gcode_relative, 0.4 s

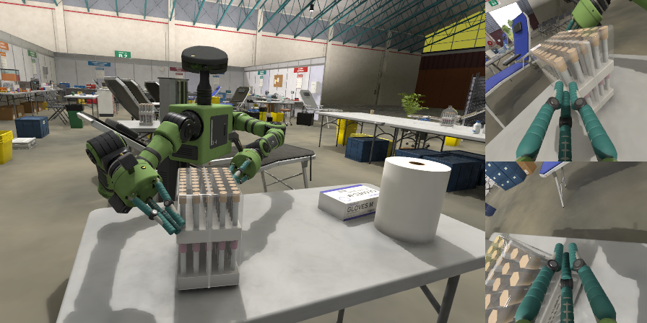R 397 -670 161, 86 -14 -50, -17 -99 0, 11. L 387 -416 170, 6 -98 -18, -99 -8 10, 12. Camera 691 -1058 412, -38 89 -25, 91 40 5

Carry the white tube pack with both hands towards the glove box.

T1 G91 G1 X-0.5 Y0.8 Z20.9 A0.0 B0.0 C0.0 S12.5
T2 G91 G1 X-0.1 Y0.1 Z20.6 A0.0 B0.0 C0.0 S12.3
